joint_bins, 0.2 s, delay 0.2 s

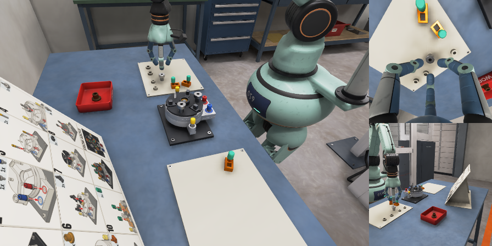R joints 24 26 110 5 39 -44, 415 -191 83, 0 1 -100, 96 28 0, 34, tips 0 -25 147, 22 12 146, -21 12 146. Torso joints 298. Base. Camera 565 538 453, -25 -69 -68, -95 30 4

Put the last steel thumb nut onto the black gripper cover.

128 128 129 128 126 127 60 128 128 128 128 128 128 128 128 128 128 128 128 128
